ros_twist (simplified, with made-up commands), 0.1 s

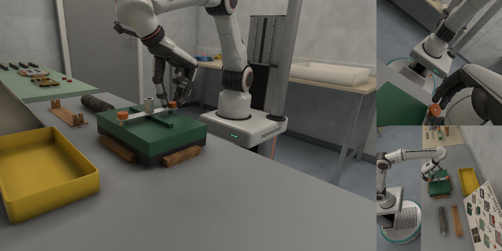R 522 96 937, 0 1 -100, -100 3 0, 26, tips 21 42 177, 34 92 178, 9 88 178, -14 61 79, -31 59 72. Camera 1016 686 1145, -65 -67 -35, -73 68 4

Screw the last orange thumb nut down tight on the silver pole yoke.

twist: {linear: {x: -0.004, y: 0.004, z: 0.004}, angular: {x: 0.03, y: -0.01, z: 1.99}}
gripper: {position: 0.044}
thumb: {thumb_x: 0.000, thumb_y: -0.018, thumb_z: 0.000}
index: {index_x: 0.000, index_y: 0.013, index_z: 0.000}
middle: {middle_x: 0.000, middle_y: 0.045, middle_z: -0.005}
ring: {ring_x: 0.000, ring_y: -0.012, ring_z: 0.033}
little: {little_x: -0.001, little_y: -0.002, little_z: 0.022}
